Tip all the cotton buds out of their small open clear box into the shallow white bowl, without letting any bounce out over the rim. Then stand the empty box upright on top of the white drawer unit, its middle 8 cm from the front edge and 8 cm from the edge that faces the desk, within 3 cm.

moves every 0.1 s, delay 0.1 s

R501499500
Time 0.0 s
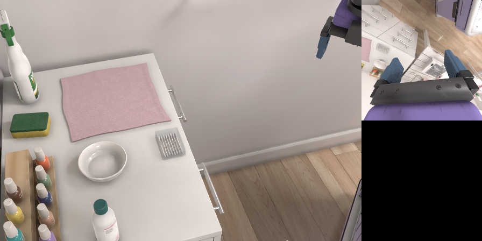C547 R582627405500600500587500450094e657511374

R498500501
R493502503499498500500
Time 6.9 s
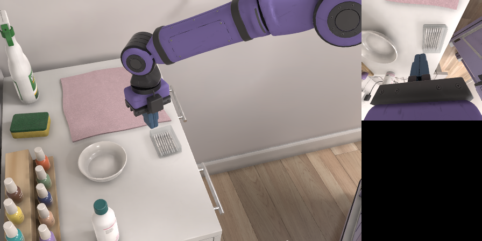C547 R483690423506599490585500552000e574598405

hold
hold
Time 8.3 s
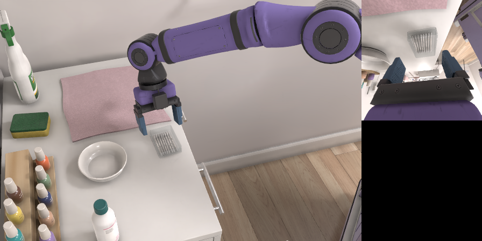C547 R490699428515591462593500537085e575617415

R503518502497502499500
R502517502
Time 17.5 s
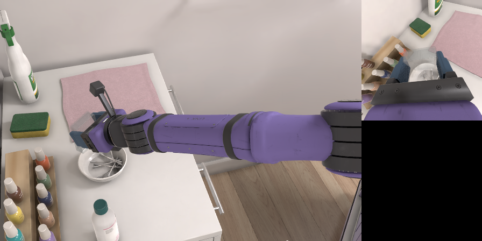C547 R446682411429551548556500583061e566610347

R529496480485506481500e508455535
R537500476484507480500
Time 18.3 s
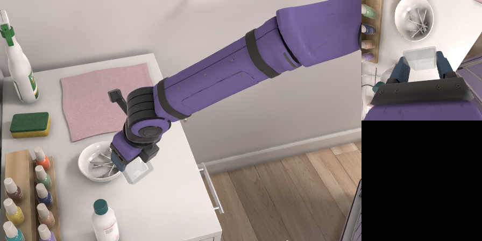C547 R473682391474593526571501571061e574577369

R541520481480508482500
R535526485479508482500
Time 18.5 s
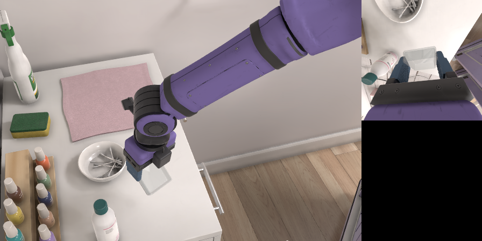C547 R485685385490599511576500565061e575575374

R528533490478508483500
R521536495479509484500
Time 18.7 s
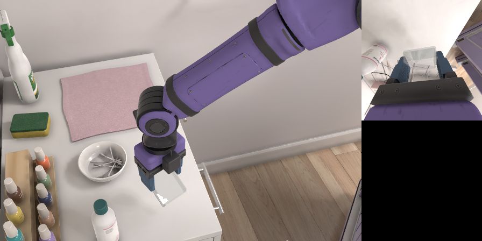C547 R490688382500600500578500562061e575578380

R514536500481508486500
R508531502484506490500
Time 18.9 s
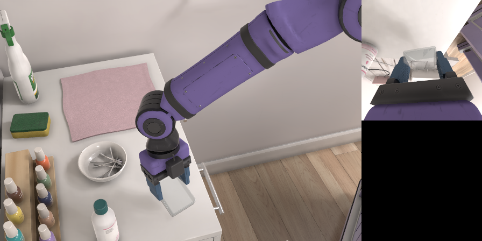C547 R496697379513597480583500556061e573585388

R505524502488505493500
R503515501493503495500
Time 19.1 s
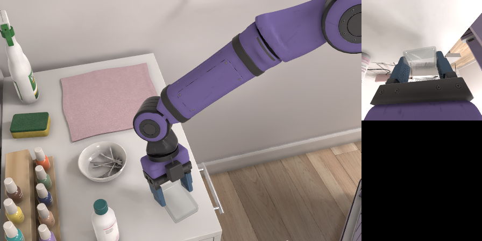C547 R497704380520593468585500553061e571595394

R502508501497501498500
R501504501499500500523
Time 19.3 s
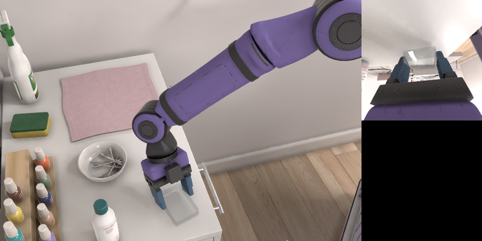C547 R498707380522590463586500551061e571600396

hold
hold
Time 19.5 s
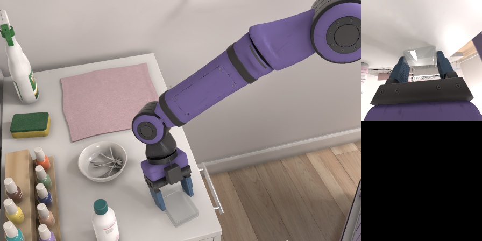C547 R498709380523589461586500550074e570602397

R501499500
hold
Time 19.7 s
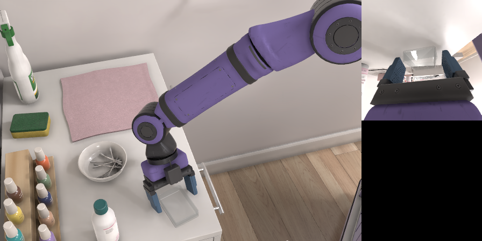C547 R498709380523589461586500550084e570602397

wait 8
R501495500
R501490500
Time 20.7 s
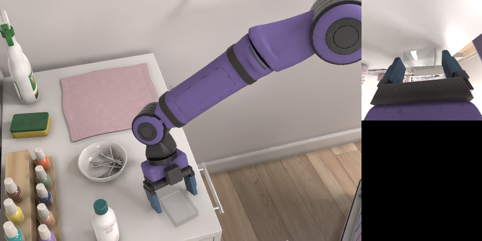C547 R498709380523589461586500550084e570602397

R502483500
R502477500500501500504
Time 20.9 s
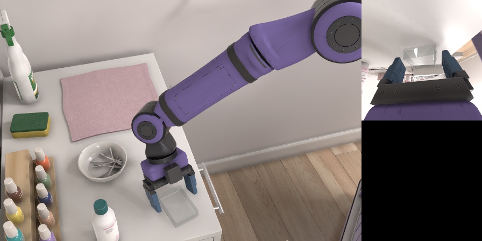C547 R498708380522589461586500550084e571601397

R501469500
R501465501500500500507
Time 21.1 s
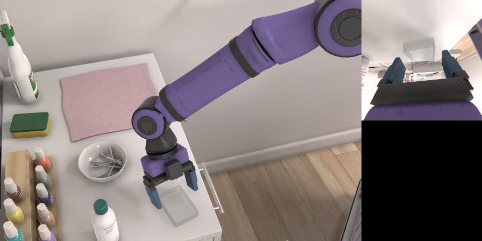C547 R498703380522589461587500550085e572597397

R501466501
R501470501
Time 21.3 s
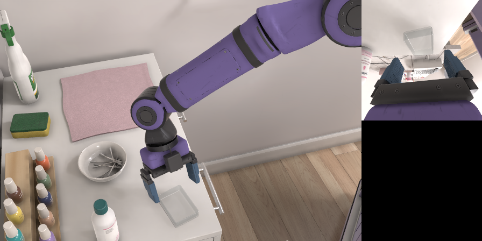C547 R498696380522589461587500550092e573592397

R501477500
R501485500e502492496
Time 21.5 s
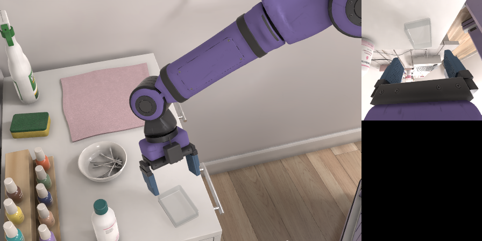C547 R498689380522589461587500550092e574587397

R502492500
hold
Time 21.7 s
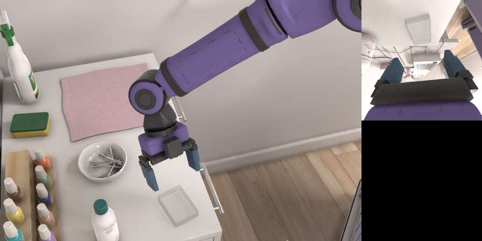C547 R498686380522589461587500550092e575585396

hold
R501499500
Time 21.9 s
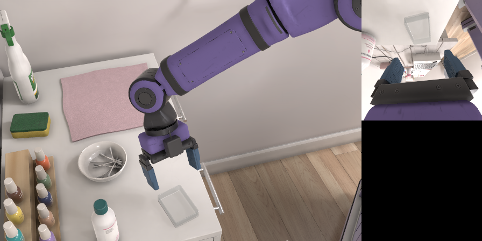C547 R498685380522589461587500550092e575585396

hold
hold
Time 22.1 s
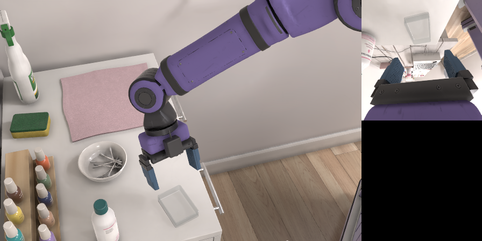C547 R498686380522589461587500550092e575585396

hold
hold
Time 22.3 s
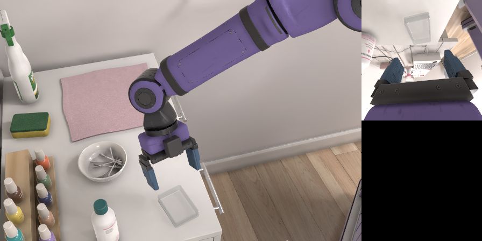C547 R498686380522589461587500550092e575585396

hold
hold
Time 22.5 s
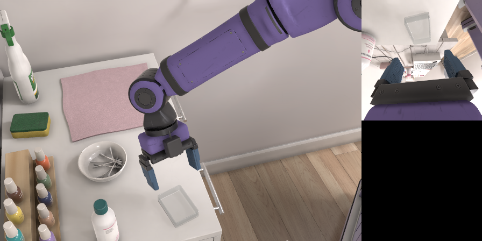C547 R498686380522589461587500550092e575585396

done
